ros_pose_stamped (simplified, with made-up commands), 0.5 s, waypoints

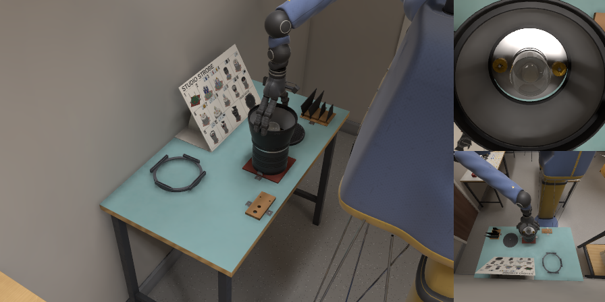R 576 -340 997, 1 2 -100, 0 100 2, 152, tips 0 -101 171, 15 100 173, -15 100 173. Base. Camera -36 996 2070, 40 -65 -65, -85 -52 0
pose: {position: {x: 0.5755, y: -0.3403, z: 0.9974}, orientation: {x: 0.001, y: 1.000, z: 0.010, w: 0.003}}
gripper: {position: 0.1523}
thumb: {thumb_x: 0.0000, thumb_y: -0.1008, thumb_z: 0.1713}
index: {index_x: 0.0152, index_y: 0.0995, index_z: 0.1727}
middle: {middle_x: -0.0152, middle_y: 0.0997, middle_z: 0.1726}
base: {forward: 0.0000, left: 0.0000, turn_left: 0.000}

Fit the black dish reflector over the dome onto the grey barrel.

pose: {position: {x: 0.5753, y: -0.3405, z: 0.9962}, orientation: {x: 0.001, y: 1.000, z: 0.011, w: 0.004}}
thumb: {thumb_x: 0.0000, thumb_y: -0.0658, thumb_z: 0.1823}
index: {index_x: 0.0152, index_y: 0.0718, index_z: 0.1823}
middle: {middle_x: -0.0152, middle_y: 0.0677, middle_z: 0.1826}
